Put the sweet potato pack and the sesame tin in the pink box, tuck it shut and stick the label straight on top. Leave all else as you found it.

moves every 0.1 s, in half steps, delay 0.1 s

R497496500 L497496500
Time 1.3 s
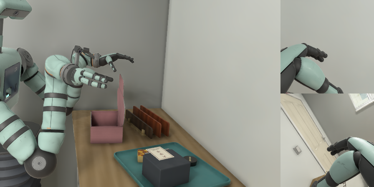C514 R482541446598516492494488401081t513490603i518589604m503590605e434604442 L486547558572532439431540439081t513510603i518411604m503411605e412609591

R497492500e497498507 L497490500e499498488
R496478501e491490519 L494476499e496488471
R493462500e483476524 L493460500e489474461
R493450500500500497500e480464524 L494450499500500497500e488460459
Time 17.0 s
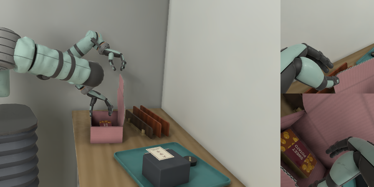C514 R463604555509598484599494516071t512497604i517580605m503581605e464546490 L479556586522581446403514483018t513477605i518445606m504446605e387565596

R525496379503512500500
R538496385504514499500
R553496389504518499500
R569498400507520500500e528506387
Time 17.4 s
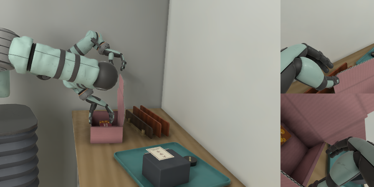C514 R468603529508599488599493507071t512497604i517580605m503581605e477542470 L479556586522581446403514483018t513477605i518445606m504446605e387565596

R584498411509520499500e515516384
R597498422509520499500
R603498434509522499500
R607496446509522496500
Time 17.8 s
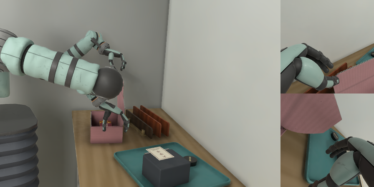C514 R489603508506600494599493490071t512497604i517580605m503581605e481542441 L479555586522581446403514483018t513477605i518445606m504446605e387565596

R611496456509520496500
R614496463510520497500
R617496471510520497500
R617496478510520497500
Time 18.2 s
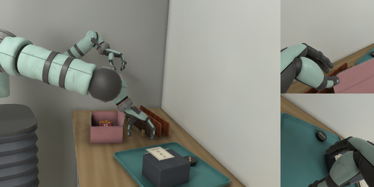C514 R512603500507600500597493475071t512497604i517580605m503581605e481541434 L479555586522581446403514483018t513477605i518445606m504446605e387565596

R618496483511520495500
R616496487511520495500
R612496492509518496500e504502551
R595496496508514497500e503500559
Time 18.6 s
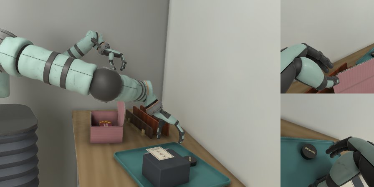C514 R542603496509599507591495458071t512497604i517580605m503581605e482541440 L479555586522581446403514483018t513477605i518445606m504446605e387565596

R572494498508512497500
R537494501
R508496501
R497496502
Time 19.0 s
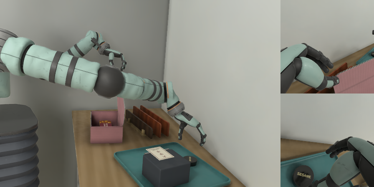C514 R555603495510599510588496452071t512497604i517580605m503581605e482541447 L479556586521581446403514483018t513477605i518445606m504446605e387565596

hold
hold
hold
R497496502
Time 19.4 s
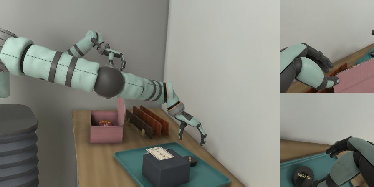C514 R555603495511599510588495452071t512497604i517580605m503581605e481542447 L479555586522581446403514483018t513477605i518445606m504446605e387565596

R493496505
hold
hold
R496518498i500501500m500501500
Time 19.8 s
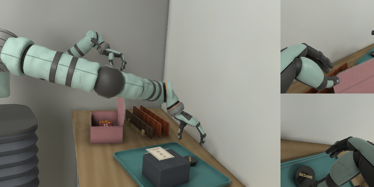C514 R555603496511599510588495452071t512497604i517580605m503581605e481542447 L479555586521581446403514483018t513477605i518445606m504446605e387565596

R496542498t500498500i500503500m500502500
R497554500
R498558501
R498552501
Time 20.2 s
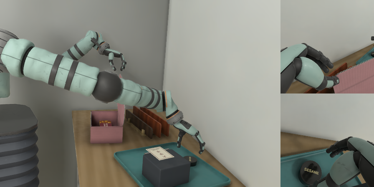C514 R555613496511599510588495452075t512496604i517583605m503582605e480546450 L479556586521581446403514483018t513477605i518445606m504446605e387565596

R498544501
R498530501
R497518500
R496508498
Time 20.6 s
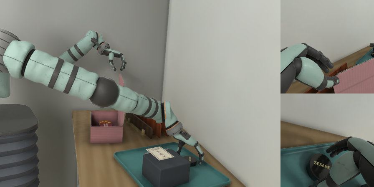C514 R555623497511599510588495452075t512495604i517583605m503582605e477552458 L479555586522581446403514483018t513477605i518445606m504446605e387565596

hold
hold
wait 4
R498494497
hold
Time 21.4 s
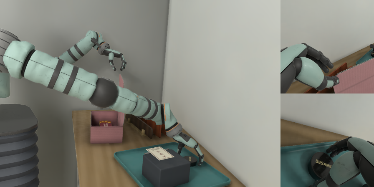C514 R555623497511599510588495452075t512495604i517583605m503582605e477553458 L479556586521581446403514483018t513477605i518445606m504446605e387565596

hold
hold
R497498500t500506500i500494500m500494500
R497500500t500512500i500488500m500488500
Rt500512500i500488500m500487500
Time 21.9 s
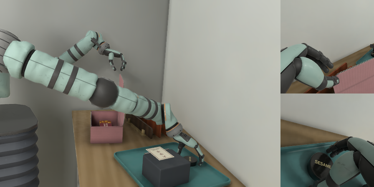C514 R556623496511599510588495452073t512497604i517582605m503581605e477553458 L479555586521581446403514483018t513477605i518445606m504446605e387565596

Rt500511500i500488500m500489500
Rt500503500i500498500m500499500
Rt500507500i500496500m500499500
Rt501512500i500494500m500498500
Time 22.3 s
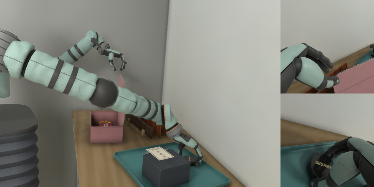C514 R556624496511599510588495452051t512507605i517571605m503570605e476553458 L479555586521581446403514483018t513477605i518445606m504446605e387565596

R496494498t501513500i500493500
R496480498t501513499i500491500m500495500
R492464499i500490499
R480452499500498500500m501495499
R464442498500496500500e517466444
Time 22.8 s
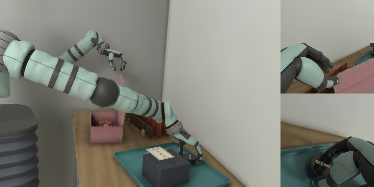C514 R555620496511599510588495452049t513509605i518571606m503570606e478551455 L479556586521581446403514483018t513477605i518445606m504446605e387565596

R441438500500494500500
R420436501500490500500
R408436502501488502500
R401438506500486503500
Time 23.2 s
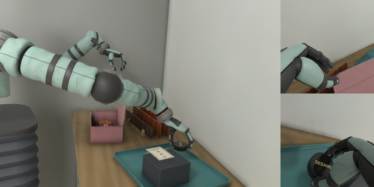C514 R543607497512599511590494457049t513508605i518570605m504569605e481544439 L479556586521581446403514483018t513477605i518445606m504446605e387565596

R399442510498486501500e501466460
R397444514498486501500
R397446517500484503500
R397450521500482503500
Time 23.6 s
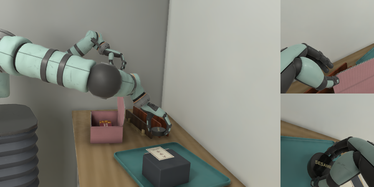C514 R522595498511599512594494466049t513508605i518570605m504569605e481536429 L479555586521581446403514483018t513477605i518445606m504446605e387565596

R396454527500482503500
R396460532500480503500
R396470544498478501500
R399478552498476501500
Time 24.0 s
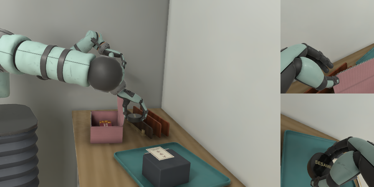C514 R499585504508599513598494480049t513508605i518570605m504569605e482532429 L479555586521581446403514483018t513477605i518445606m504446605e387565596

R405490563501476502500
R413504571501474502500
R427520581498474501500
R441534586498474501500
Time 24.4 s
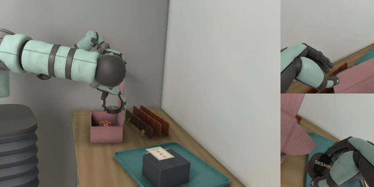C514 R477584520505599514600494502049t513508605i518570605m504569605e483535449 L479556586521581446403514483018t513477605i518445606m504446605e387565596

R455544586501476502500
R467552582503478500500
R479548571503482500500
R489538554502486499500
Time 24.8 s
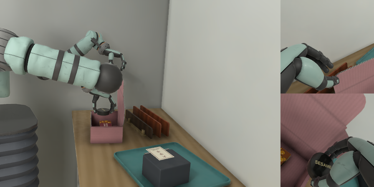C514 R468594537503599514598495517049t513508605i518570605m504569605e479543461 L479556586522581446403514483018t513477605i518445606m504446605e387565596

R494522529502492499500
R497506507t502513499i499492500
hold
hold
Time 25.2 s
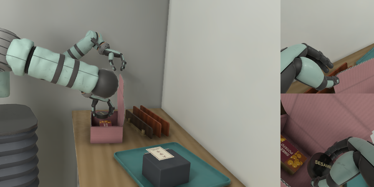C514 R467599544502599515597494523049t513508605i518570605m504569605e476548466 L479556586522581446403514483018t513477605i518445606m504446605e387565596

hold
hold
R502498499
hold
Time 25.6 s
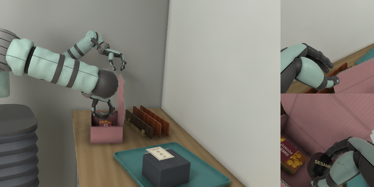C514 R467599544502599515597494523049t514508605i518570606m504569605e476548466 L479556586522581446403514483018t513477605i518445606m504446605e387565596

hold
hold
R508524497 L500506493
R516552498e494520495 L501514487
R517568500e490526497 L503518483
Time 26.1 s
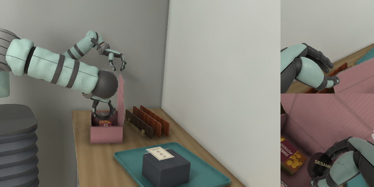C514 R468602544502599515597494523049t514508605i518570606m504569605e476549465 L479556586522581446403514483018t513477605i518445606m504446605e387566596

R514576500e487534499 L505522479
R509570499e486534500 L505522479
R503558498t500513499e485528503 L504522482
R499540498 L503520480499502498500
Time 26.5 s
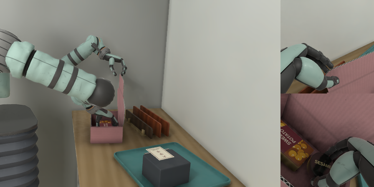C514 R472618545502599515597495523049t514508605i518570606m504569605e473556465 L480562582522581446403514483018t513477605i518445606m504446605e387569593

R498524497 L504520482
R498510497 L504516485
L501512487
R499502498 L500506493
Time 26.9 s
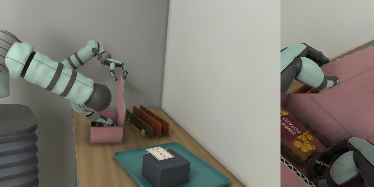C514 R472625544502599515597494523049t514508605i518570606m504569605e472559465 L481567578522581445402515484018t513477605i518445606m504446605e386572590

L500500497
hold
hold
L500498497t500496500i500504500m500503500
L500500497t500494500i500506500m500505500
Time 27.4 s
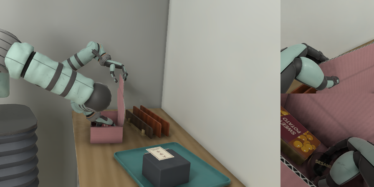C514 R472625545502599515597494523049t514508605i518570606m504569605e472559465 L481568578522581445402515483018t513477605i518445606m504446605e386573590

Rt499513499 L499500496t500494500i500506500m500505500
Lt500494500i500506500m500506500
L499498498t500494500i500506500m500506500
Lt500494500i500507500m500506500
